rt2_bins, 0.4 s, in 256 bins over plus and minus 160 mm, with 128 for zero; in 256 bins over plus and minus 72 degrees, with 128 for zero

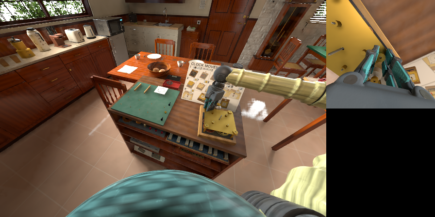R 601 -367 106, 0 0 -100, 97 23 0, 19. Base. Camera 130 -10 609, 70 -8 -71, -11 -99 0

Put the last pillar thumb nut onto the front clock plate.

0 128 128 127 127 128 101 177 128 128 128
